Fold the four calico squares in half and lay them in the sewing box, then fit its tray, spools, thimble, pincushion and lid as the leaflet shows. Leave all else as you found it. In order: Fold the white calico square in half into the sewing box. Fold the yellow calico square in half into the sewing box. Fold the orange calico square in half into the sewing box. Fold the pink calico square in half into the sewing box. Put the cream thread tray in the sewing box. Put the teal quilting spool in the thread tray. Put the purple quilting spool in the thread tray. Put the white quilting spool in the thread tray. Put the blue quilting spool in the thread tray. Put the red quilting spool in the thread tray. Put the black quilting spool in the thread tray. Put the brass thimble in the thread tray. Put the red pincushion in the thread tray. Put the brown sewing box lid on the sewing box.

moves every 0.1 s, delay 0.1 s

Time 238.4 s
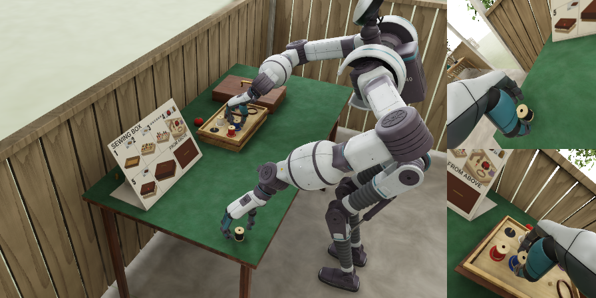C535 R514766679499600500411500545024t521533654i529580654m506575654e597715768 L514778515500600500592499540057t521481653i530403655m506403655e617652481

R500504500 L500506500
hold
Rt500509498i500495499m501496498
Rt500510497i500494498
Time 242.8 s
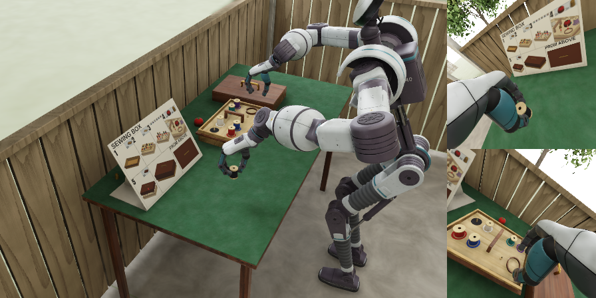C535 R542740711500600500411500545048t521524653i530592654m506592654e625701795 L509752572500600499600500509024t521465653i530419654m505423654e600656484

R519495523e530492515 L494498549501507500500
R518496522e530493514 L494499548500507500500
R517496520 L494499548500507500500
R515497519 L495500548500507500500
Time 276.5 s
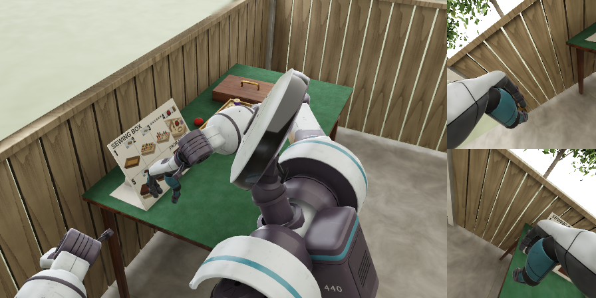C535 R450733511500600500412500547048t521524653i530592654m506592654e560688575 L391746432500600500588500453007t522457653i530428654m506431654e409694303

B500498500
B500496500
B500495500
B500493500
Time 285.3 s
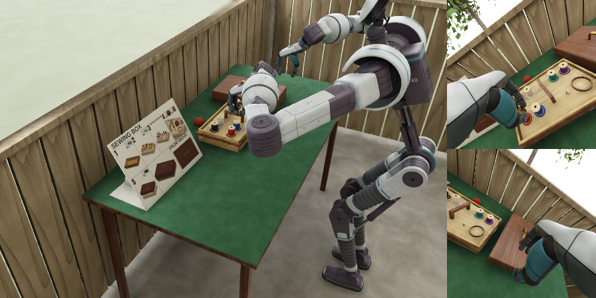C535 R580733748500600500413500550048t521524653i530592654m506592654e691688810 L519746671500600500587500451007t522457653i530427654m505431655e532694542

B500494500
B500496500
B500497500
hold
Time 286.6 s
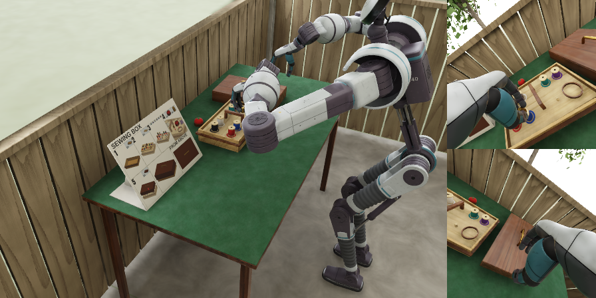C535 R573736755501600500413501549053t521521653i530595654m506595654e689690812 L523749682500600500588500452007t522457653i530427654m505431655e530699554

R478508513t501499500i500502500m500502500 L510511529e491510534
R479508514500499501500t501496500i500504500m500504500 L510511531e492513535
R479510513t500498500i500501500m500501500e491502499 L510513532e494514535
R481510513500499500500t500495500i500504500m500504500 L509514529500499500500e496513533
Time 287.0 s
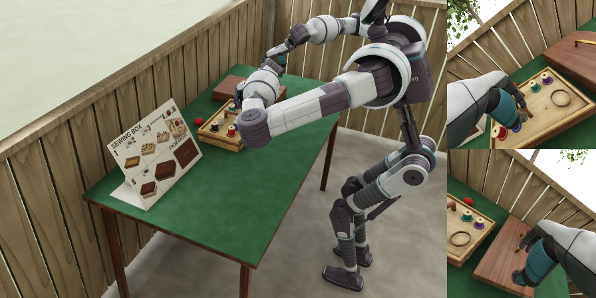C535 R563739761500600500412500548059t521518653i530598654m506598654e684692811 L527753695500600500588500453007t522457653i530427654m505431655e526704569

R482507512t500499500i500501500m500501500 L507515524e498512527
R486506509500499501500t500496500i500504500m500504500 L505519515
R489504506t500499500i500501500m500501500 L502518508
R493502503t500497500i500503500m500503500 L500514503
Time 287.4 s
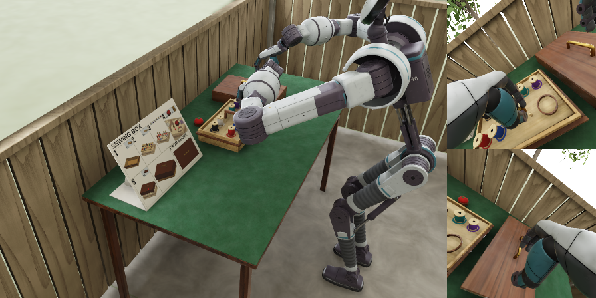C535 R556743766501600500411501546065t521515653i530601654m506601654e680693811 L530760706500600499588500453007t522457653i530427654m505431655e525709581

R497501501 L501509501
R499500501 L501505500t499494498
hold
hold
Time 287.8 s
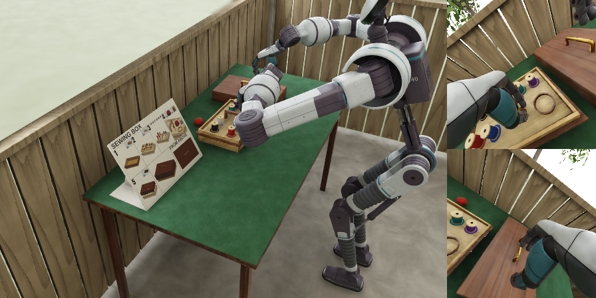C535 R554743767500600500411500546071t521512653i530604654m506604654e679694811 L530765706500600500588500453007t522457653i530427654m505431655e526712581

hold
hold
L500501500
L500502500
L500503500
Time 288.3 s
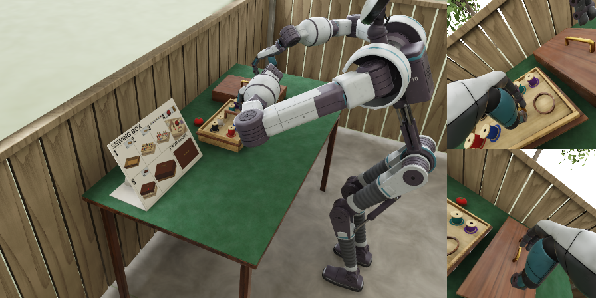C535 R554743767500600500411500546071t521512653i530604654m506604654e679694811 L530765706500600500588500453007t521457653i530428654m505431655e526712581

L500503500
L500503500
L500504500
L500504500
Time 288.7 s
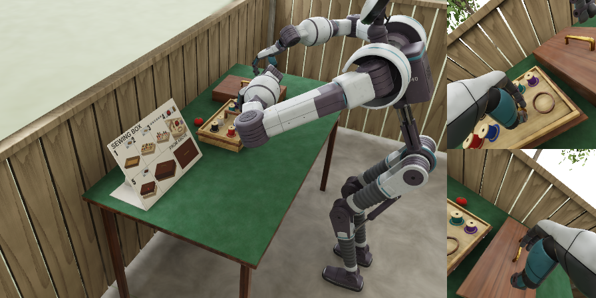C535 R554743767500600500411500546071t521512653i530604654m506604654e679694811 L531766706500600500588500453007t521457653i530428654m505431655e526713581

L500503500
L500503500
L500504500
L500504500
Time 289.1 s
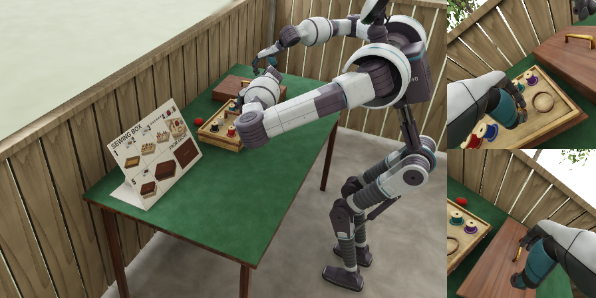C535 R554743767500600500411500546071t521512653i530604654m506604654e679694811 L531768706500600500588500453007t521457653i530428654m505431655e526714581

L500504500
L500503500
L500503500e499498500
L500504500
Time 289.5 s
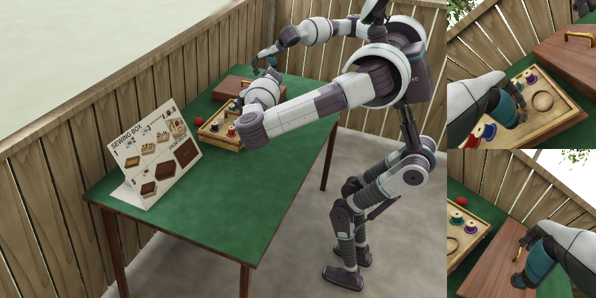C535 R554743767500600500411500546071t521512653i530604654m506604654e679694811 L531769706500600500588500453007t521457653i530428654m505431655e527714581

L500504500
L500503500
L500502500
hold
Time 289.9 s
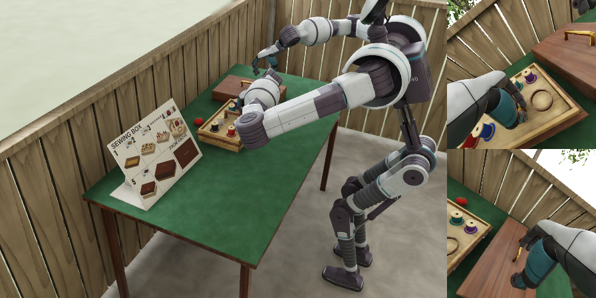C535 R554743767500600500411500546071t521512653i530604654m506604654e679694811 L531771706500600500588500453007t521457653i530428654m505431655e527714581

hold
Lt500495499i500502500
Lt500498500i500501500m500501500
Lt500501500i500499500m500499500
hold
Lt500501500i500499500m500499500
Lt500501500i500499500m500499500
Lt500503500i500497500m500497500
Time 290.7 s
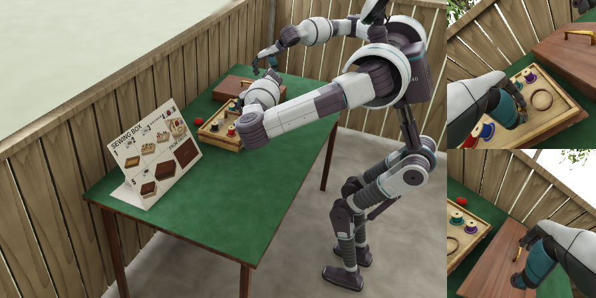C535 R554743767500600500411500546071t521512653i530604654m506604654e679694811 L531771706500600500588500453010t521459653i530426655m505430655e527714581

Lt500507500i500493500m500490500
Lt500508500i500492500m500488500
Lt500505500
hold
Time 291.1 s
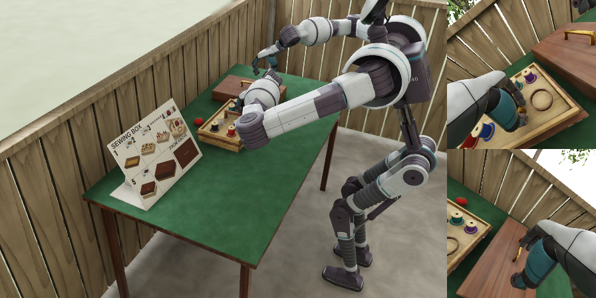C535 R554743767500600500411500546071t521512653i530604654m506604654e679694811 L531771706500600500588500453024t521465653i530420655m505421655e527714581

Lm500499500
hold
hold
R499500500500499500500 L500494500
R498500500500498500500 L500486500
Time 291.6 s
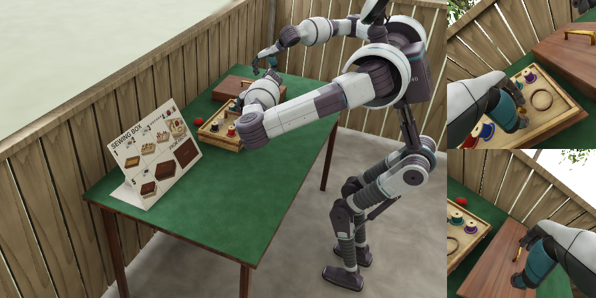C535 R554743767500600500411500546071t521512653i530604654m506604654e679694811 L531771706500600500588500453030t521467653i530417655m505417655e527714581

R495500499500497500500 L499477500
R492500497500495500500 L499470497500500499500t500502500i500498500m500498500e495485498
R486501494500492500500 L496467487t500503500i500497500m500497500e496480486
R480501490500489500500 L492468475500502500500t500502500i500498500m500499500e499478471
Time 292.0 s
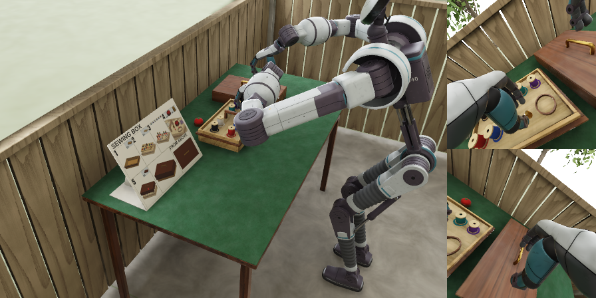C535 R551743766500600500409500540071t521512653i530604654m506604654e678694811 L530760705500600500588500453032t521468653i530416655m505416655e525711581

R474502486500488500500 L488476465500503500500t500504500i500496500m500497500e504481459
R470502483500487500500 L487485460500504499500t500502500i500499500m500499500e508482452
R468502482500487500500 L486491459500505499500t500504500i500496500m500496500e512483449
R466502482500487501500 L486494459500506500500t500501500i500499500m500498500e516483449
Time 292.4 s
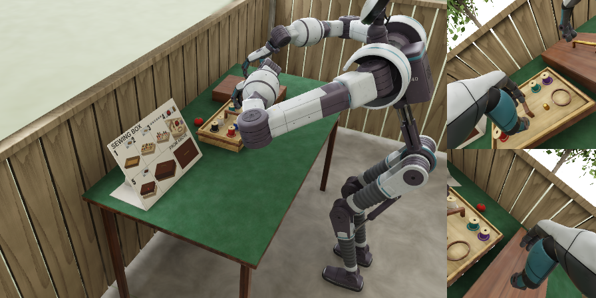C535 R539744760501600500403501522071t521512653i530604654m506604654e668695809 L525751690500600500586500449038t521471653i530413655m505413655e527702565

R463503480500487501500 L486497459500506500500t501503500i500497500m501497500e519482448
R461503479500487500500 L486497458500506500500t501501500i500499500
R459504477500487500500 L485498457500506499500t500503500i500497500m500498500
R459504476499487501500e461502485 L484499456500506499500t500502500i500499500
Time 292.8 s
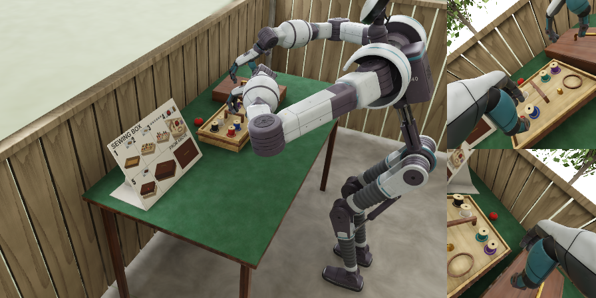C535 R523746751501600501400501503071t521512653i530604654m506604654e653697805 L520750672500600500581500441043t522474653i530410655m506410655e535695543

R459505475499487501500e462500484 L485499457500506500500t500503500i500498500m500498500
R460505475500487501500 L486499459501506500500t500501500
R461505475500487501500 L487499461501506500500t500502500i500498500m500498500
R462506475500487501500 L487500462500506500500
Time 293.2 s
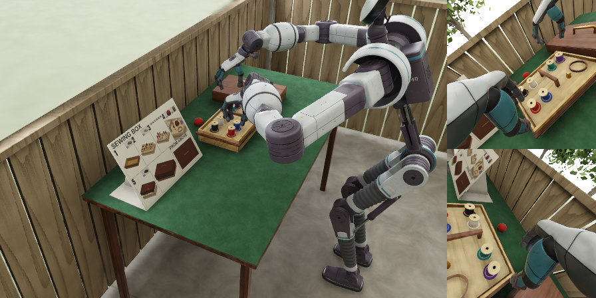C535 R507747741501600500401501485071t521512653i530604654m506604654e635697797 L514749656500600500576500435048t521476653i530408655m506408655e547687524

R462507474500488501500 L487500463500505499500
R462509473500489501500e463503473 L487501464500505499500
R462510472500489501500e463502471 L488501465500504500500
R463511471500489501500e463504468 L488501465500504500500
